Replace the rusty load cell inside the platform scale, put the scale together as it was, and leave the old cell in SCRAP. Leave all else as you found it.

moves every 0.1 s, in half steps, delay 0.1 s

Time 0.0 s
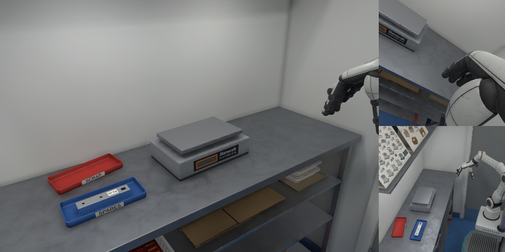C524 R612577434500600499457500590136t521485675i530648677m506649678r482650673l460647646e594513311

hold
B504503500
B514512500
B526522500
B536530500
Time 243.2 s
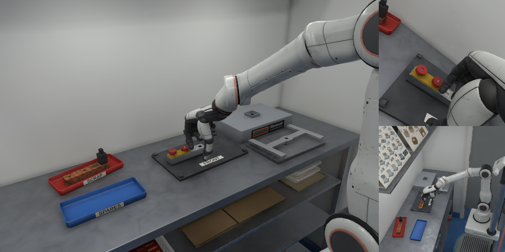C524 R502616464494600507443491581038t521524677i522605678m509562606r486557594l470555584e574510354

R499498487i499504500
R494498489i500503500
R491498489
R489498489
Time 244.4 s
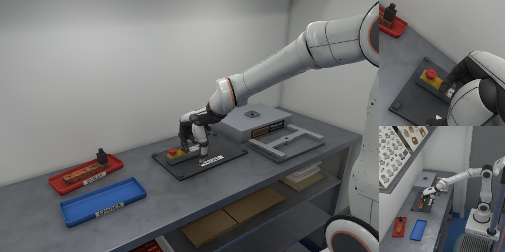C524 R498616459495600506443492582038t521524677i522604678m509562606r486557594l470555584e575509352

R486498503i499512501
R486498506i499512500
R486498506i498513500
R489498506
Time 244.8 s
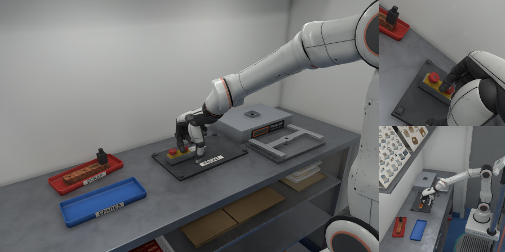C524 R495616458495600506442492581041t521524677i523609678m509562606r486557594l470555584e574509353

R493498507i498507500
R493498510i498504500
R493498510i498502500
R496500510i498500500
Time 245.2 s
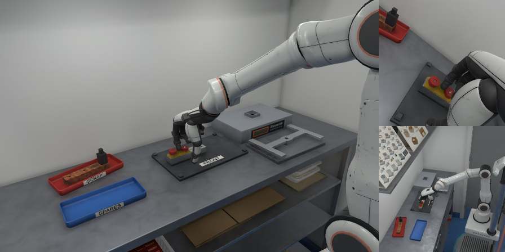C524 R492615460495600506442492581044t521524677i521616678m509562606r486557594l470555584e573510355

R499500510i499498500
R500498511i500496500
R503498511i500496500
R504498510i501496500
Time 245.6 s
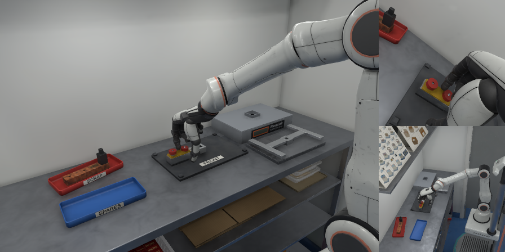C524 R492616462495600506442492581043t521524677i520614678m509562606r486557594l470555584e572510357

R508498508i501496500
R510498510
R513498510i500497499
R513498510i499496499
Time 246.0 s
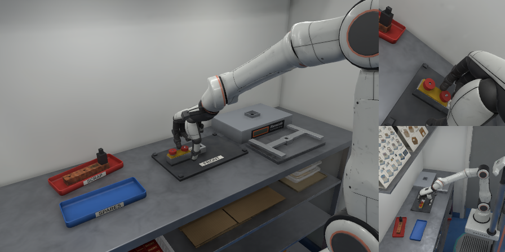C524 R492616464495600506442492581042t521524677i522611678m509562606r486557594l470555584e571510358

R514498506
R516500504i499494500
R517500503i499493500
R517500503i499491499
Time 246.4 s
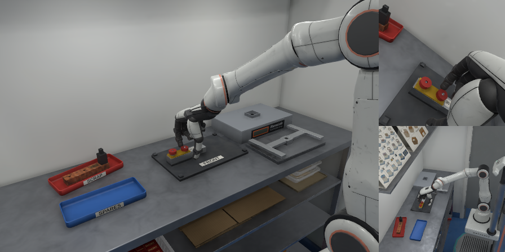C524 R494615466494600507442491581043t521524677i521614678m509562606r486557594l470555584e571510358

R517500503i499490499
R517502500i500489499
R517502497i501489499
R516502496i502489499
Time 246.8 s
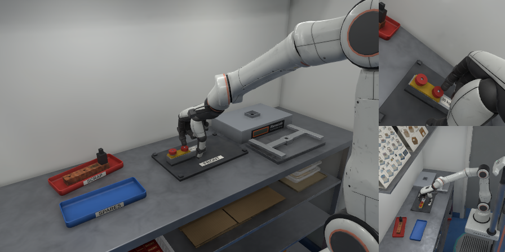C524 R497615467494600507442491581042t521524677i520613678m509562606r486557594l470555584e572510358

R516502496i502488499
R516502493
R513502490
R511504489i502492500
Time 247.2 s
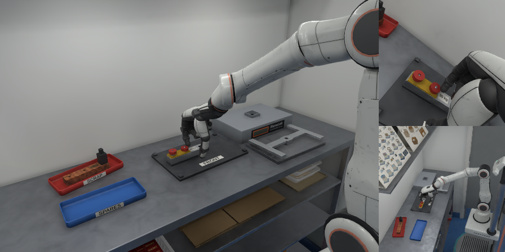C524 R500615467494600507443491581040t521524677i521607677m509562606r486557594l470555584e573510357

R511504489
R511504489i502495500
R508500489i501499500
R506498489i500504501
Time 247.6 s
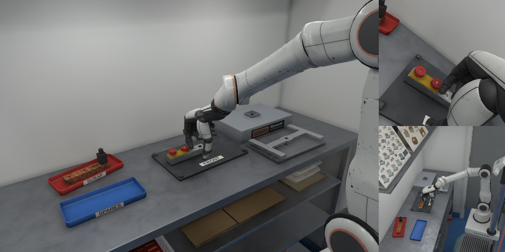C524 R502616465494600507443491581036t521524677i523601677m509562606r486557594l470555584e574510355

R503498489i499507501
R503500489
R500498489i499505500
R494498489i499504500
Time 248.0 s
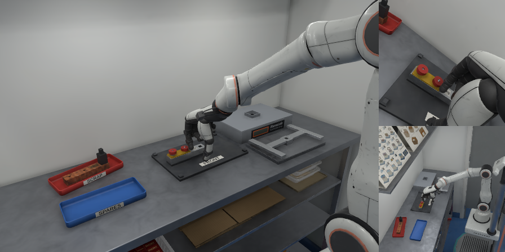C524 R503616463495600507443491581039t521524677i522607678m509562606r486557594l470555584e575509353

R491498489
R491500489
R489500489
R486500489i502503500
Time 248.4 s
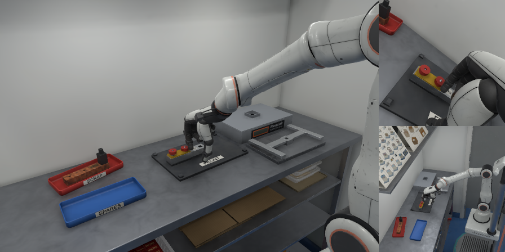C524 R502615461495600507443491582040t521524677i519608678m509562606r486557594l470555584e575509352

R484500490i503504500
R482500490
R480500492i503507501
R482502493
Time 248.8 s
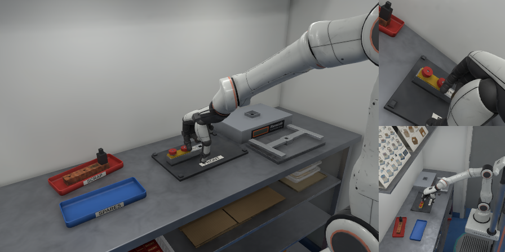C524 R500615460494600507444491582038t521524677i521605677m509562605r486557594l470555584e576509351

R486502497i501509501
R486502500i501510501
R486502500i500510501
R486502500i500511501
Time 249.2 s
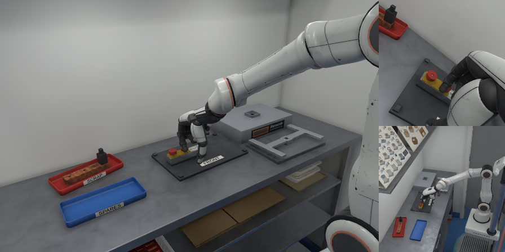C524 R497615459495600507443491582038t521524677i523605678m509562606r486557594l470555584e575509352

R486502503i499512501
R487502507i499513501
R490500507i498508500
R493498507i498506500
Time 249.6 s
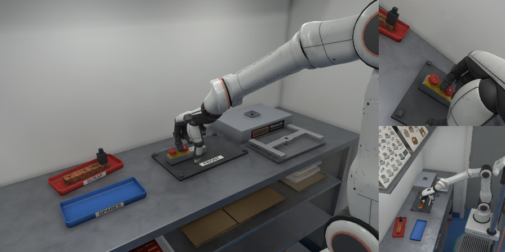C524 R494616459495600507442492581042t521524677i523612679m509562606r486557594l470555584e574510353

R492498508i498505500
R494500508i498500500
R497500508i499495500
R499498510i500493500
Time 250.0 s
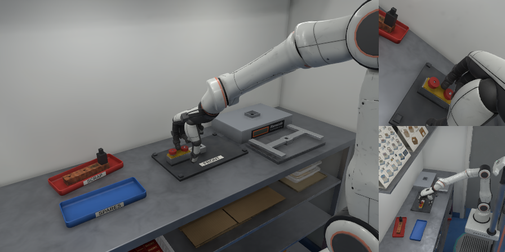C524 R492616461495600506442492581044t521524677i520617678m509562606r486557594l470555584e572510355

R500498511i501493500
R504498510i501495499
R507498510
R509498511i500498499
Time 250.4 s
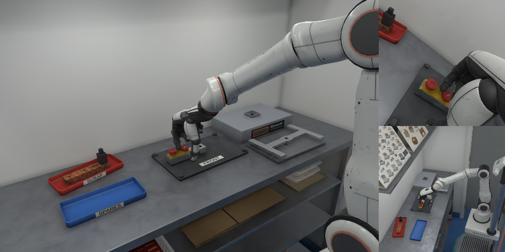C524 R492616463495600506442492581041t521524677i522609678m509562606r486557594l470555584e571510357

R510498510i499499500
R513498510i498500500
R517498511
R520498511i497501500
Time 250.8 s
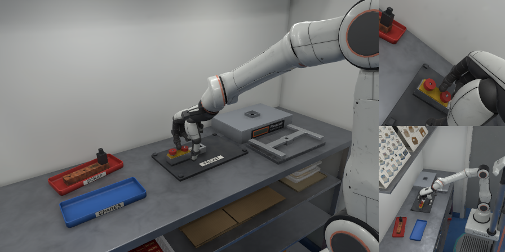C524 R492616464494600506442492581039t521524677i524607678m509562606r486557594l470555584e571510358

R521500513i496501500
R523502511i496499500
R523504506i497496500
R518502501
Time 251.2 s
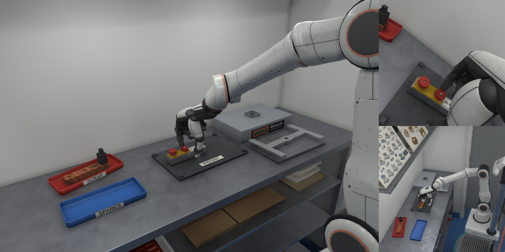C524 R495615467494600507442491581043t521524677i520614678m509562606r486557594l470555584e571510358

R517504500i500492500
R516502499i501492500
R514502497i501491499
hold
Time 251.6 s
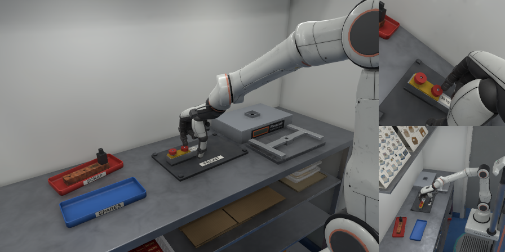C524 R498615467494600507442491581042t521524677i519613678m509562606r486557594l470555584e572510358

Ri502491499
Ri502490499
Ri502490499
R503502497t500504500i502496500
R503502503499496499500t500510500i502499500
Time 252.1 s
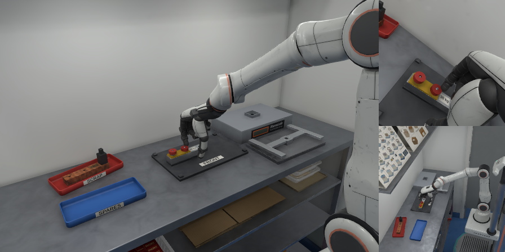C524 R498615467494600507443491581042t521524677i520611678m509562606r486557594l470555584e572510357

R499502510497488497500t500512500i501499500
R489502511497478497500t500501500i500496500m500500499r500500499
R479500510497470497500t500500499i500493499m500500496r500500496l501501497
R475498509497466497500t500503499i501489499m500499495r500500496l501501496
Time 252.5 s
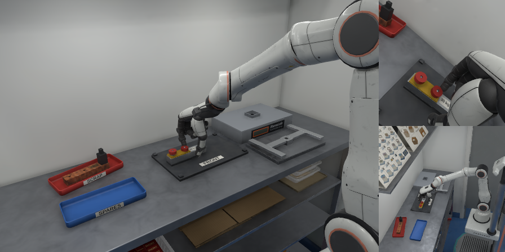C524 R497616469496600505433494574032t521532677i521609678m509562605r486557593l470555584e571511361

R475498509497466497500m500500495r500500496l501501496
R479498507497470497500t501505500i501494500m500500495r500500496l501501496
R486498506499478499500t500504500i500496500m500500496r500500496
Rt500497501i499503501m500500499r500500499l500500499
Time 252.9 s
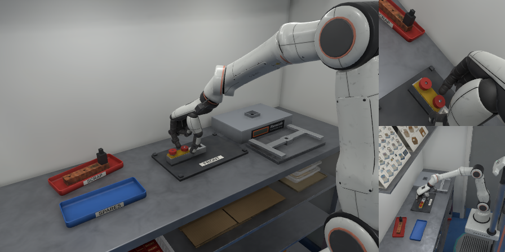C524 R491616471498600502417498556022t522537676i522599677m509562598r486557588l470557579e567513369

R500498500499498501500t499499501i499499501m500500508r500500507l500499507
Ri500498501
Rt500501500i500499500l500499505
Rt500502500i500499500
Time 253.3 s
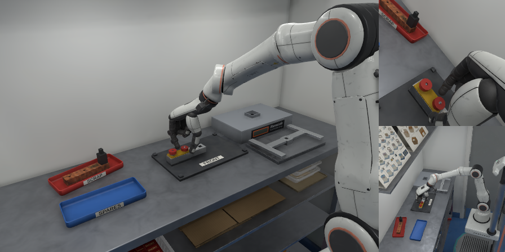C524 R491616471498600501416498554022t521536677i522598678m509561604r486557594l470556584e566513371

R501496501501502501500t500505499i500495499
R501494501t501511498i501488498m500500496r500500496l501501497
Rt500503500i499497500m500500501r499500500l501500500
Rt500502501i500496501r500500501
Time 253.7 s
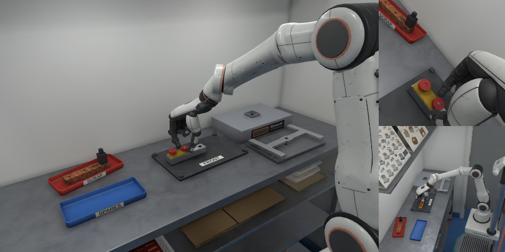C524 R491616472497600502416497555014t521542676i522593677m509562604r486557593l470555584e566513371

Rt500497501i500496501r500500502l500500501
Rt501509498i501490498m500501498r500501498l500500498
Rt501521494i502482494m500499495r500500496l500500496
R503498500t502526492i503477491m500499495r500500496l501500496
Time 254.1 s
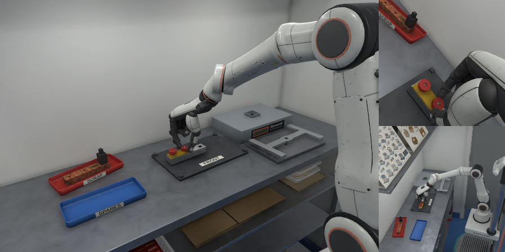C524 R491616472497600502416497555009t522544676i522588678m509562604r486557592l470556583e566513371

Rm500500495r500500496l501501496
Ri504478492m500500495r500500496l501501496
Rm500500496r500501496
Rm500500496r500501496l500501497
